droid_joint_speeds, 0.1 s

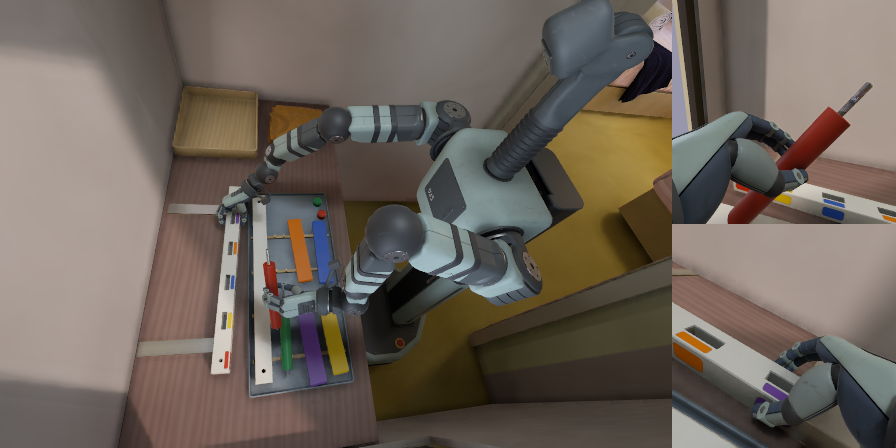R joints 89 0 -16 57 -35 18 20, 653 -150 813, 9 48 -87, 99 0 10, 45, tips 14 5 104, 21 63 105, 6 62 105, -9 36 47. L joints 118 -7 3 124 11 84 70, 531 140 978, 65 -58 -49, -75 -59 -29, 22, tips 12 -18 104, 20 -53 105, 5 -53 106, -8 -36 47. Torso joints 780. Base. Camera 546 392 1727, -22 -49 -84, -98 11 19

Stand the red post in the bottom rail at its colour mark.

[0.13, 0.00, -0.03, 0.17, -0.06, 0.03, -0.04, 0.25, 0.000, 0.000, 0.000, -0.005, 0.018, 0.000, 0.000, 0.023, 0.000, 0.000, -0.006, 0.027, -0.39, -0.13, -0.85, -0.53, -0.51, 0.15, 1.12, 0.90, 0.015, -0.001, -0.001, 0.000, 0.000, 0.000, 0.000, 0.000, 0.000, 0.000, 0.000, 0.000, 0.001, 0.000, 0.000, 0.00]
